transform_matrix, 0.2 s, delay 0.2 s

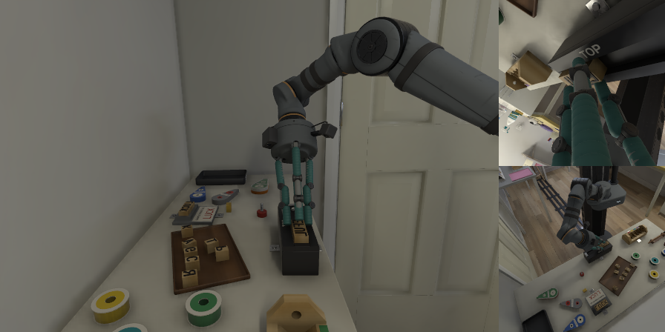R 500 -207 83, -11 63 -77, 14 -75 -64, 32. Base. Camera 459 311 320, 24 -94 -25, -97 -24 -4
matrix: 0.984 0.139 -0.113 0.500 0.179 -0.753 0.633 -0.207 0.003 -0.643 -0.766 0.083; gripper: 0.032
base: 0.000 0.000 0.000

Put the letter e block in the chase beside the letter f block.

matrix: 0.984 0.140 -0.113 0.500 0.180 -0.751 0.636 -0.207 0.004 -0.646 -0.763 0.087; gripper: 0.045
